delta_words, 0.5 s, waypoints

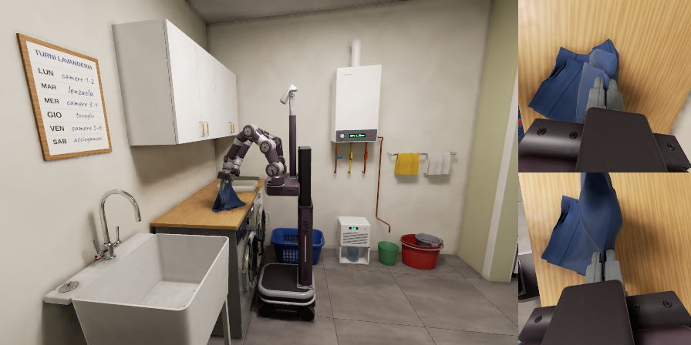R -252 438 1824, -31 79 -53, -95 -24 20, 7. L -291 442 1659, -27 95 -12, -95 -25 21, 7. Base. Camera 1484, -1 19 98, 100 3 0

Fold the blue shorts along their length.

R left 10 down 8 away 11 tipright 1 close 3 L left 9 down 8 away 10 tipright 1 close 2 B500500500
